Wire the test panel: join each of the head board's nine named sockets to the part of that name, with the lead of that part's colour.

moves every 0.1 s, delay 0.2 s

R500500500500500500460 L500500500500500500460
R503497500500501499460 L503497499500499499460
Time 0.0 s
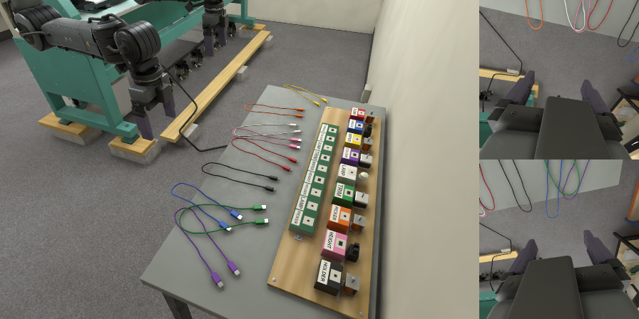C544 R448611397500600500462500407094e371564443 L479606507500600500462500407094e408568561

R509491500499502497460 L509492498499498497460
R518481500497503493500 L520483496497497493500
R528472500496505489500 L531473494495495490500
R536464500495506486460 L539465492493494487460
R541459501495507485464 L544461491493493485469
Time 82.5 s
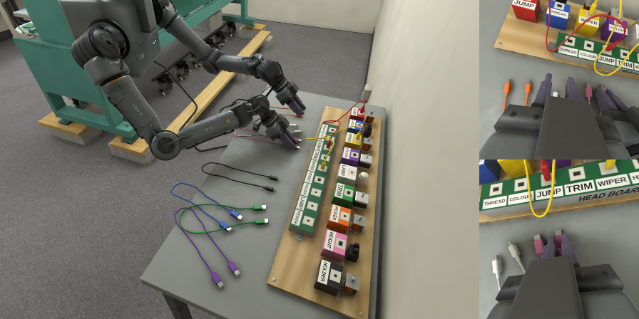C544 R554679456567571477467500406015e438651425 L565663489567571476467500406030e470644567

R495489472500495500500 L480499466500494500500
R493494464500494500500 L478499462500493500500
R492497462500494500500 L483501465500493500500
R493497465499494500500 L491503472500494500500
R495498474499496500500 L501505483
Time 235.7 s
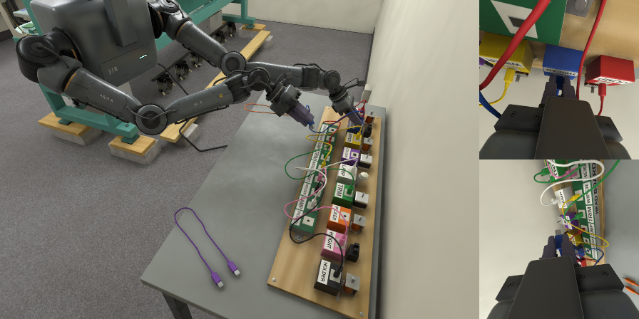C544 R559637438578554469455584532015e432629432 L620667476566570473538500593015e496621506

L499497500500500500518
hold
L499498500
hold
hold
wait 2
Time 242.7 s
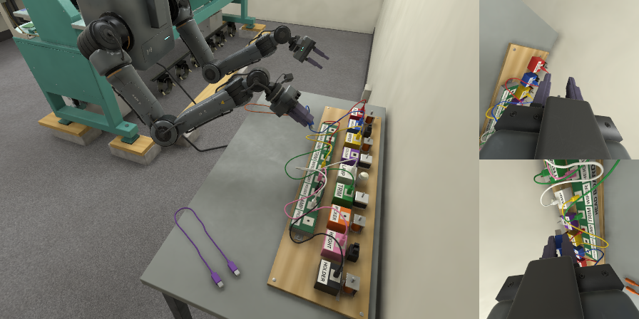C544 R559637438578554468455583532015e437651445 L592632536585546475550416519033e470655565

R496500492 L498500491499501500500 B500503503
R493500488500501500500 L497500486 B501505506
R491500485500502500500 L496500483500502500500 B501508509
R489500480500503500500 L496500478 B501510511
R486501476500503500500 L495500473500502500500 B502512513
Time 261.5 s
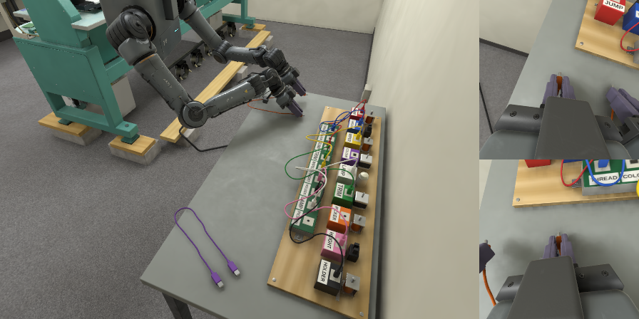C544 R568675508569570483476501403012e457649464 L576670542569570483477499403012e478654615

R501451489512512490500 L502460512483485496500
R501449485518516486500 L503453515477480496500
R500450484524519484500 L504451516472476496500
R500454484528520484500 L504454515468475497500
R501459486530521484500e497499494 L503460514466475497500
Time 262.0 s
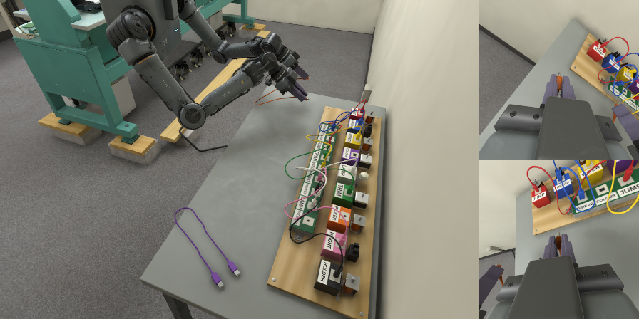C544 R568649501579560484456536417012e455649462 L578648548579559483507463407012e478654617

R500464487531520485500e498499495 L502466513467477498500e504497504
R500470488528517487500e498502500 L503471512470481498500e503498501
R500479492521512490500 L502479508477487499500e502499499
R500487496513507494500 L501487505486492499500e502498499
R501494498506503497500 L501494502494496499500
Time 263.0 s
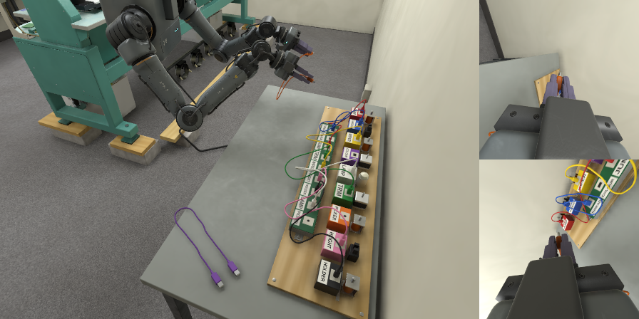C544 R568629494588545485452583472012e454650463 L579629555588545485535417457012e479653617

B500498498
B498488490
L499500499 B496473476
R498500494 B494459464
B492452459
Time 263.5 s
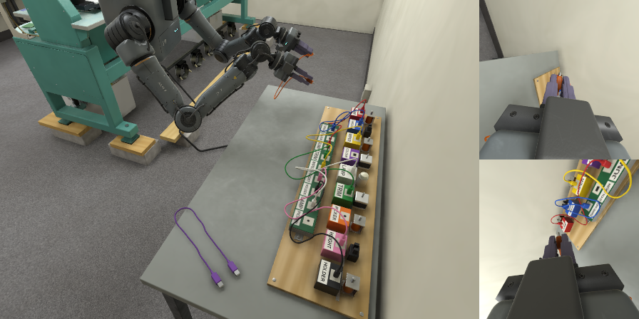C544 R565629485587545482451583474012e449650456 L578629546587545482533417455012e479653609

B492453460
B494462468
B496477480
B499490491
L502499505500500500500 B500488489
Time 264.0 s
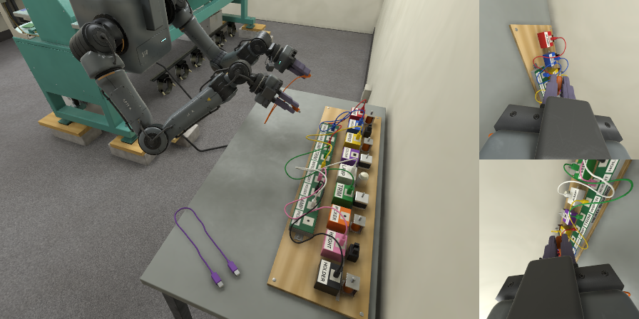C544 R545629441584545471448583479012e428651431 L566629500584545471528417452012e479653579

B501474478
B500459467
B500451461
B500453462
B500463470
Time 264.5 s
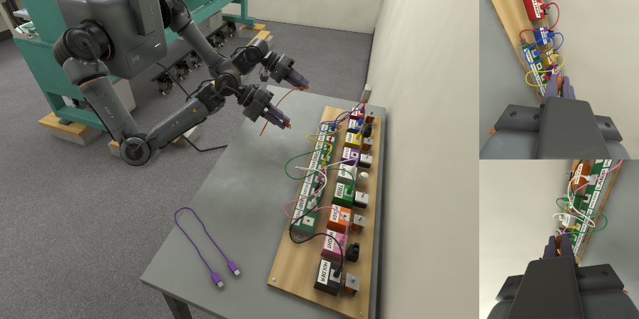C544 R531629412581545462446583485012e413650412 L557629469581545462523417450012e477653555

B500478483
B501490492
B503487488
L502499501 B505472476
B506458466
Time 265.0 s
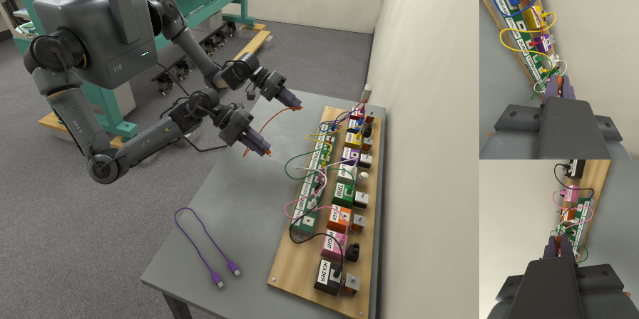C544 R519629392578545457446583489012e400650399 L549629447578545457519417447012e475653536

B507452461
B507454463
B506464472
B503480484
B502491492
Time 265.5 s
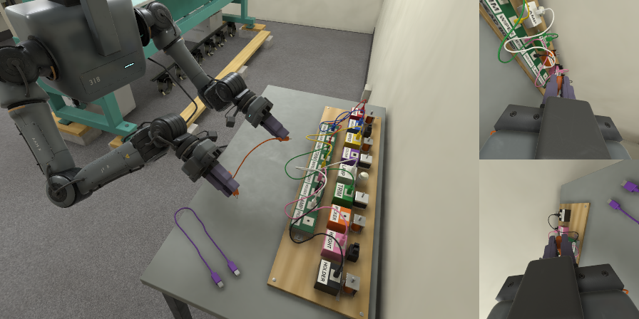C544 R493629352572545447444583496012e378651377 L531629402572545447512417446012e471653503

B505486487
B510472475
B514460464
B515454459
B514457462
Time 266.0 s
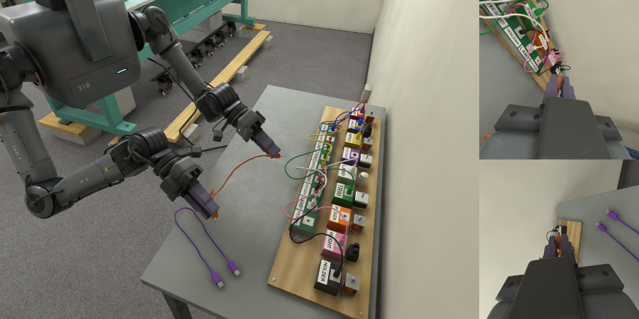C544 R479629331567545441444583501012e365650363 L520629378567545441508417445012e467653482

B511468472
B506483486
hold
hold
hold
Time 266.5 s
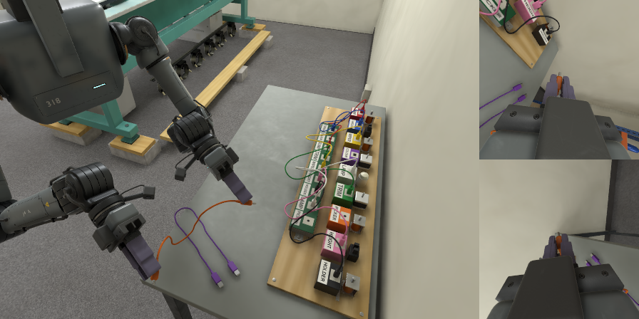C544 R460629307562545436445583505012e350651351 L505629350562545436503417444012e462653460

hold
hold
hold
hold
hold
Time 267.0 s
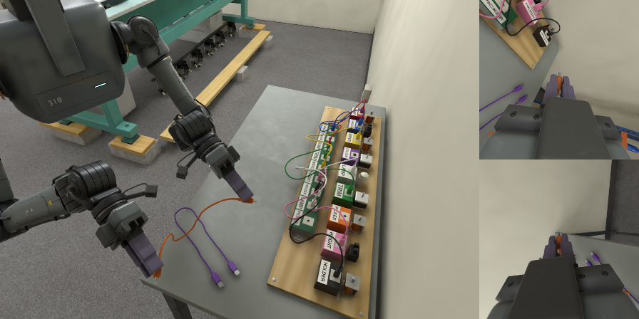C544 R461629308562545436445583505012e350650351 L506629351562545436503417444012e462653460

hold
hold
hold
hold
R504501502501500499500 L506501501498497503500
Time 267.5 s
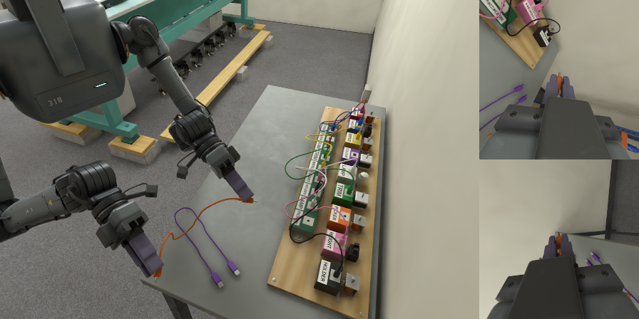C544 R461629308562545436445583505012e350650351 L506629352562545436503417444012e462653460

R510501504502499499500 L512503503495493508500
R518502506503498498500 L522505505490487514500
R525503509505498497500 L531508507486482519500
R530505511506497496500 L538510508483477522500
R533505512507496496500 L541510509481474523500
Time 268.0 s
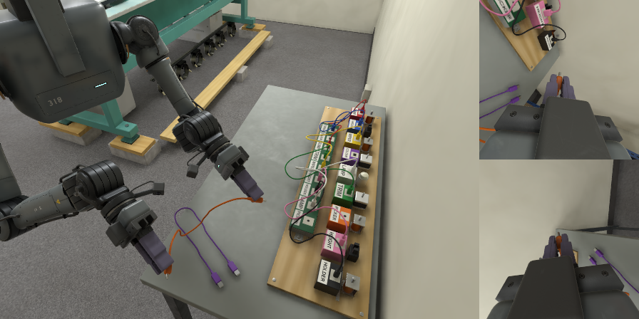C544 R468630311565547440447584509012e357651356 L515631354564549441530413460012e458654456

R533505512507497496500 L542510510480473523500
R533504513507497496500 L542510510480472523500
R533504513507497497500 L542510509480471522500e499483474
R533505513508497497500 L543510510479471521500e502480474
R533505512507497497500 L543509510479470519500e502477474
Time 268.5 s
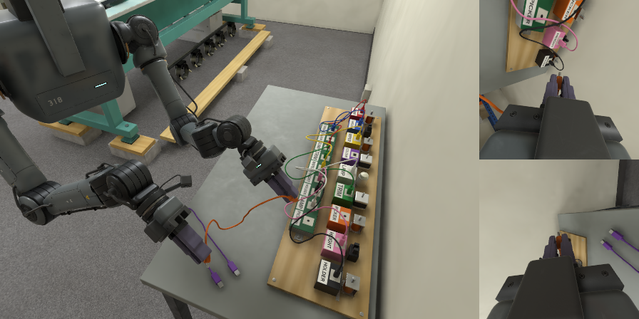C544 R487633318571550451452586517012e372650368 L538638359567559454572433519012e453648441

R533505513507497498500 L542509510479469519500e506473474
R532504512508497498500 L542509509478469518500e510469476
R532504512508497498500e522484509 L542510509479469516500
R530504512507497498500e517483501 L539511509482472514500
R526504510506498498500e513484495 L534514508485477511500
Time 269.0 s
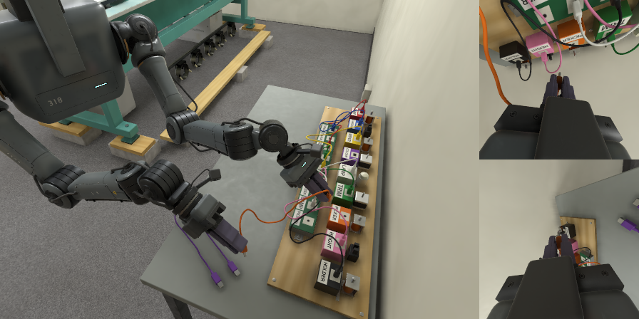C544 R505636325576553462455585527012e386643375 L562644364567567468559479578012e458632428

R519503507504498499500e509488495 L527518506489485507500
R511502505502499500500e506492497 L520521505494492503500
R504501503e502496499 L513520504498496501500
R500500501501500500500e500499500 L508516502
L504510500
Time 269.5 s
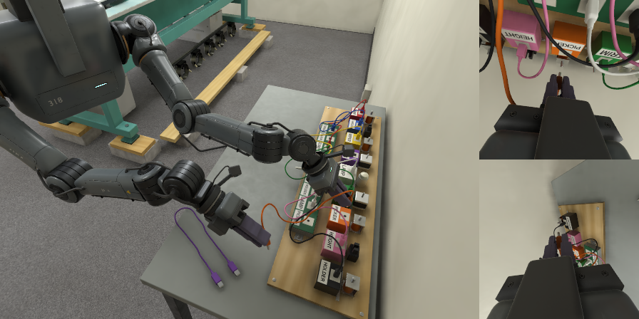C544 R515637329578554468455584532012e391637374 L575654367566570473538500593012e465622426

R500500499 L501505500
hold
R500500500
L500500500
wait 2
L500504500
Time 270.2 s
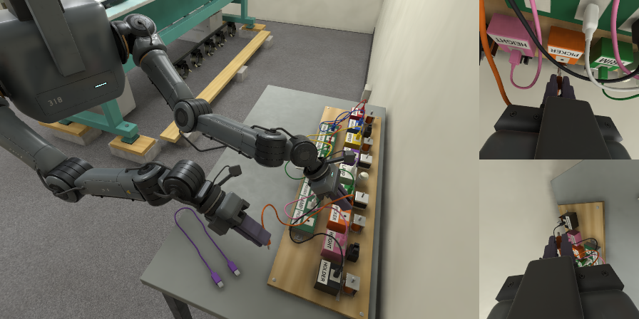C544 R515637329578554468455583532012e391637374 L576657367566570473537500593012e465623427

L500508500
L500512501
L499514501
L499513501
L499510500
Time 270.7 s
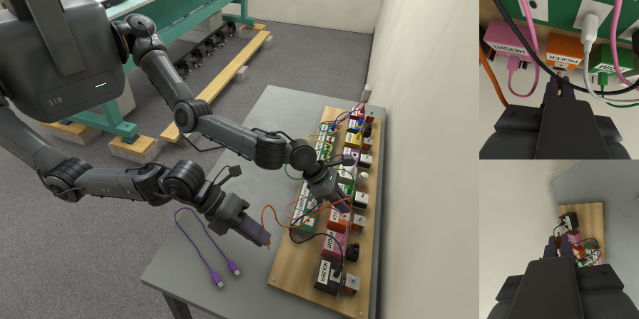C544 R515637329578554468455583532012e391637373 L576662368566570473537500593012e465624427

L500507500
L500505500
L500504500500500500500
hold
L499503500
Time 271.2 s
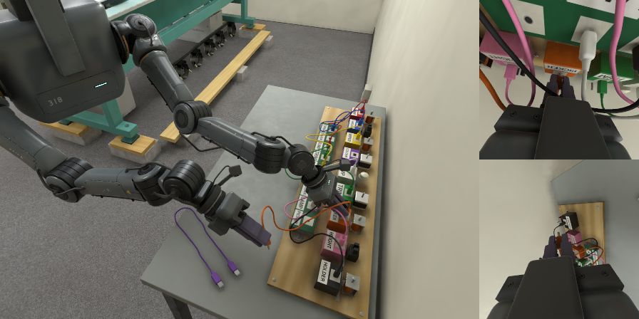C544 R515637329578554468455583532012e391637373 L576665368567570473537500593012e464625428

hold
L499504500
L498506501
L498510501
L496516501501500503500
L495522502502500504500
L494522502502500504500
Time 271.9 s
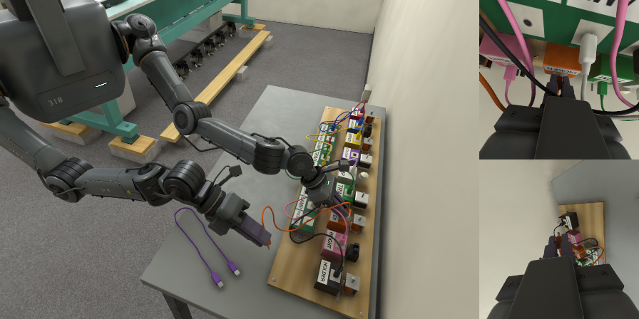C544 R515637329578554468455583532012e391637374 L576667368567569473537500593012e464625428

L493525502502500505500
L493526503
hold
hold
L494519502502501504500
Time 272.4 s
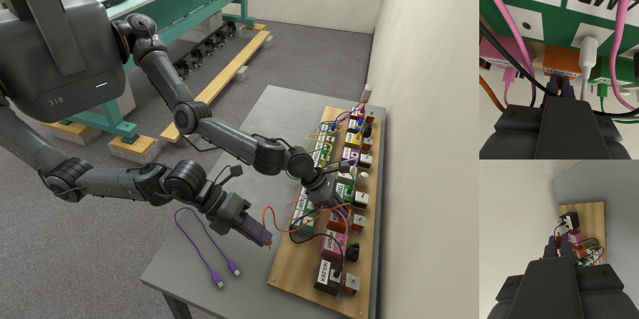C544 R515637329578554468455583532012e390637374 L576667367567569473537500593012e464626428

L496512501501501503500
L497505501500500502500
L499498500500500501500
L499497500
hold
hold
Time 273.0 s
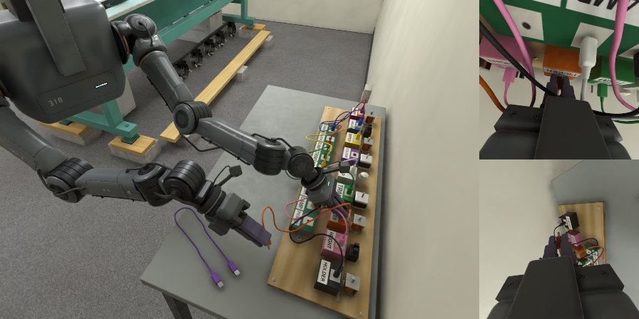C544 R515637329578554468455583532012e391637373 L576667367566570473537500593012e465625427

L499497500500500500521
hold
L499498500
hold
hold
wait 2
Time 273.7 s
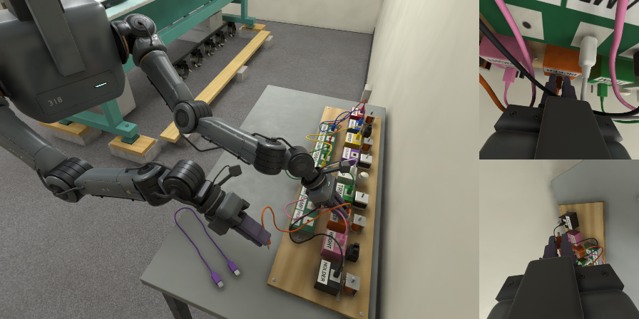C544 R515637329578554468455583532012e391637374 L576666368566570473537500593030e464625427

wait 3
L500501500
hold
L498499501
L495495502
L488489504501502499500e487515501
L479481507502504498500e480522502
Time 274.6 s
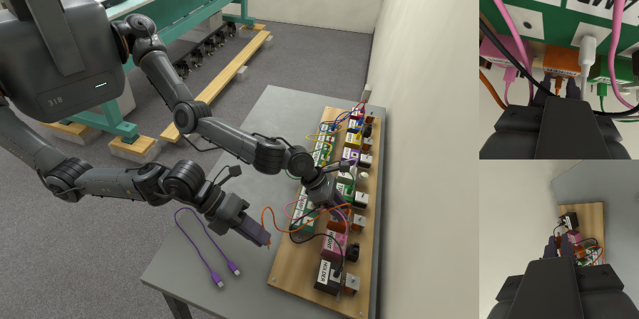C544 R515637329578554468455583532012e391637373 L575666368566570473537500593033e463626427

R499501500 L469476506505509495500e475528504
R498501499501501500500 L461473502511518490500e472533511
R495501496502504500500 L453473499516528485500e473539520
R491501494504508501500 L447473495520535479500e475541529
R486504491507513502500 L444474494523538475500e479539536
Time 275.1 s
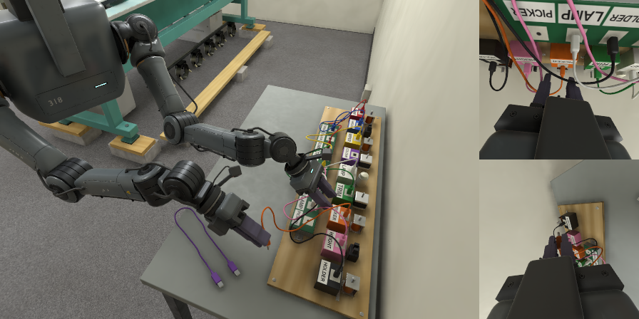C544 R514637328577555468456583534012e390637373 L559653370568566467556484582033e449643432

R483504488509517502500 L442473493523539473500e484533539
R481504485510519502500 L445474493521536472500e487527538
R480504485511519502500 L450477493519532473500e490520533
R481504486510518501500 L460481494515526477500e492514525
R483504487509517501500 L473487496510517484500
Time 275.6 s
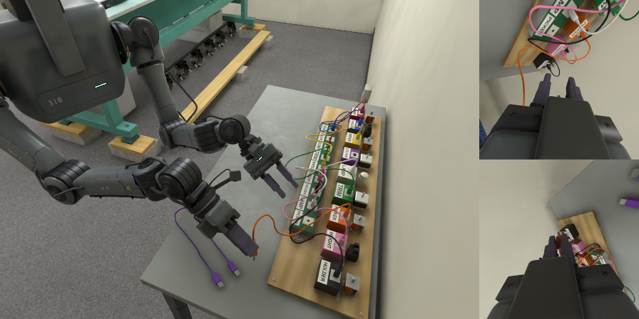C544 R505639322564563457466574558012e390637371 L528639367565551444569429516033e441660452

R486503490507514501500 L485493498505510491500
R491501494504510501500
R495501496502506500500 L499500499
R498501498501502500500
hold
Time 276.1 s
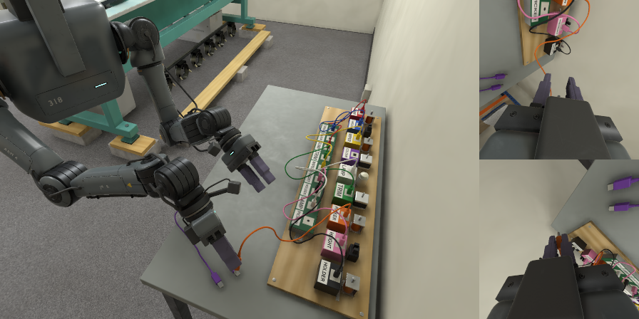C544 R498641317551570450483565574012e390634368 L518634365561545435553416491033e439662457

hold
hold
B499504505
B494515519
B489529537
B485537548
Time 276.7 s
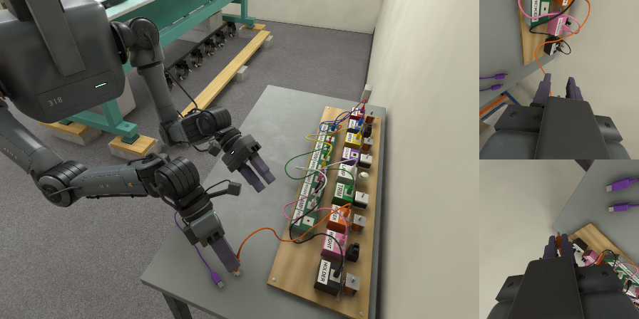C544 R499641318551570451482565574012e393634371 L519634367562545436554416493033e440662461

B485538549
B488531539
L497501495500500500500 B494517521
B497508511
B497515520
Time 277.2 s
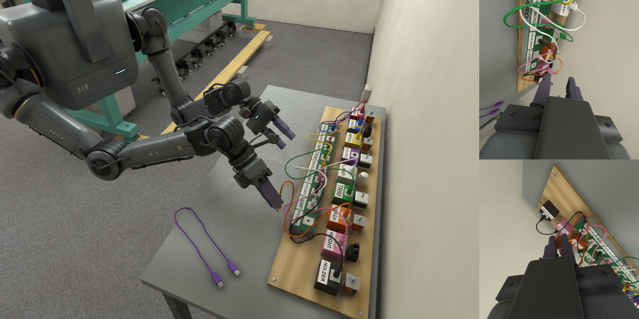C544 R527641362558570460471565570012e412634393 L539634413572546447554416501033e445662489

B494529537
B492539548
B492539548
B494530537
L496501493 B497514518
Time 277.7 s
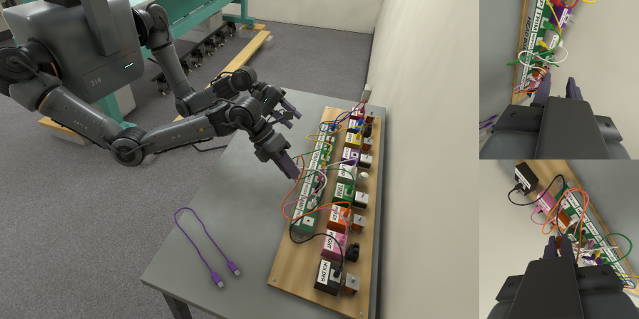C544 R545641394563570468462565566012e429634414 L550634446578545457553416507033e448662513

hold
hold
hold
hold
hold
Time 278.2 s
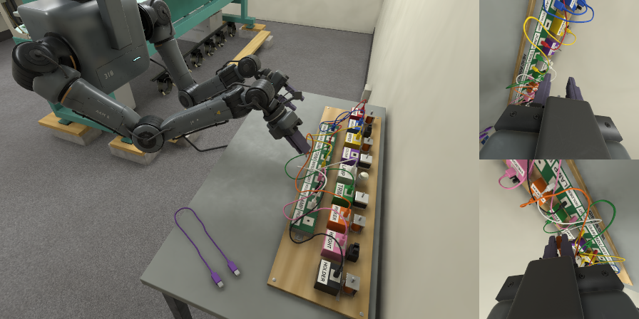C544 R550641405565570470459565564012e432634419 L553634458580545460553416510033e448662519

hold
hold
hold
hold
R500502494504504498500 L500500500503502498500
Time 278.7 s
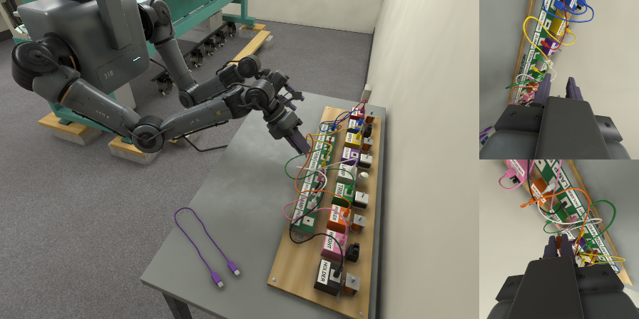C544 R550641406565570470459565564012e432634419 L553634459580545460553416510033e448662519

R500504486508509496500 L500500500508505496500
R500506475515515493500 L500500500515508493500
R500508466522522490500 L500499500520511490500
R500510458526527489500 L500500500524514488500
R499512454528529488500 L500500499526516487500
